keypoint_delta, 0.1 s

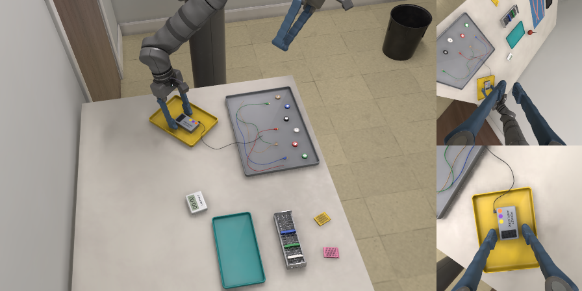R -160 1038 909, 19 97 -15, -59 -1 -80, 60. L 137 707 863, -52 69 -50, -44 -72 -54, 16. Camera 1061, -3 80 61, 100 3 0

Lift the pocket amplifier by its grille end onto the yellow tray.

R500495500 L500500500500500500500500500
